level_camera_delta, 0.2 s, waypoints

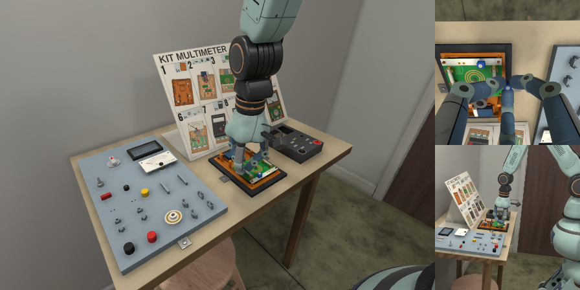R 58 347 432, -3 100 2, -99 -3 -11, 8, tips 0 -11 146, 11 6 146, -10 6 147. Camera 399, -1 55 83, 100 1 0

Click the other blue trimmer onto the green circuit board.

R545500517501500500492t500508496i490495494m511493493
